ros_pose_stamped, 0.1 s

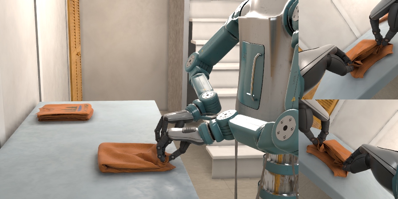R 389 -77 819, 44 20 -88, 88 12 47, 0, tips 16 39 125, 21 52 126, 5 50 126. L 396 59 819, 44 -20 -88, -88 12 -47, 0, tips 15 -40 123, 20 -55 125, 4 -54 124. Base. Camera 539 1158 1247, -8 -97 -22, -100 8 1
right_pose: {position: {x: 0.3887, y: -0.0770, z: 0.8191}, orientation: {x: 0.623, y: 0.742, z: 0.225, w: 0.105}}
right_gripper: {position: 0.0000}
right_thumb: {thumb_x: 0.0155, thumb_y: 0.0393, thumb_z: 0.1252}
right_index: {index_x: 0.0205, index_y: 0.0523, index_z: 0.1262}
right_middle: {middle_x: 0.0046, middle_y: 0.0502, middle_z: 0.1259}
left_pose: {position: {x: 0.3956, y: 0.0590, z: 0.8193}, orientation: {x: -0.623, y: 0.742, z: -0.225, w: 0.106}}
left_gripper: {position: 0.0000}
left_thumb: {thumb_x: 0.0155, thumb_y: -0.0405, thumb_z: 0.1228}
left_index: {index_x: 0.0205, index_y: -0.0546, index_z: 0.1245}
left_middle: {middle_x: 0.0039, middle_y: -0.0537, middle_z: 0.1241}
base: {forward: 0.0000, left: 0.0000, turn_left: 0.000}

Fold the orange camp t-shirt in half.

right_pose: {position: {x: 0.3883, y: -0.0771, z: 0.8201}, orientation: {x: 0.624, y: 0.742, z: 0.224, w: 0.104}}
right_thumb: {thumb_x: 0.0162, thumb_y: 0.0560, thumb_z: 0.1193}
right_index: {index_x: 0.0198, index_y: 0.0415, index_z: 0.1222}
right_middle: {middle_x: 0.0049, middle_y: 0.0449, middle_z: 0.1233}
left_pose: {position: {x: 0.3959, y: 0.0593, z: 0.8202}, orientation: {x: -0.623, y: 0.742, z: -0.224, w: 0.105}}
left_thumb: {thumb_x: 0.0166, thumb_y: -0.0485, thumb_z: 0.1200}
left_index: {index_x: 0.0201, index_y: -0.0479, index_z: 0.1219}
left_middle: {middle_x: 0.0040, middle_y: -0.0526, middle_z: 0.1235}
base: {forward: 0.0001, left: 0.0000, turn_left: 0.000}
